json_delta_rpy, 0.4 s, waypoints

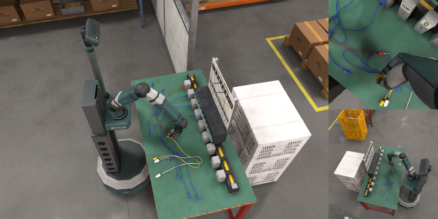R 423 -182 120, -78 3 -62, 62 16 -77, 1, tips 15 35 124, 16 57 126, 6 45 63. Base. Camera 353 -1260 1874, 3 60 -80, 100 -7 -2

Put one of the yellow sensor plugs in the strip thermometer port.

{"arm": {"position": {"x": 31.0, "y": 22.9, "z": 0.1}, "rotation": {"roll": -7.6, "pitch": -13.1, "yaw": -27.5}, "grip": 0.00, "thumb": {"thumb_x": 6.2, "thumb_y": 31.2, "thumb_z": -14.2}, "index": {"index_x": 7.2, "index_y": -32.7, "index_z": -17.8}, "middle": {"middle_x": 0.0, "middle_y": 0.1, "middle_z": 0.1}}, "base": {"forward": 0.1, "left": 0.0, "turn_left": 0.0}}
